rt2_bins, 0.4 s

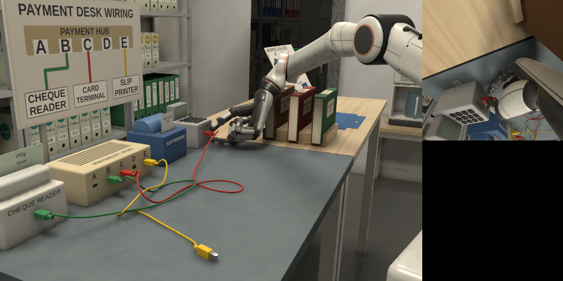R 842 -186 915, 64 74 -20, -30 -1 -96, 0, tips 22 61 175, 31 98 179, 9 64 89, -14 61 79, -30 59 72. Base. Camera 21 728 1223, 65 -71 -27, -74 -68 0

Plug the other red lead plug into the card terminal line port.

0 122 124 129 128 128 128 255 127 130 127 124 129 126 128 128 128 128 128 128 128 128 128 128 128 128
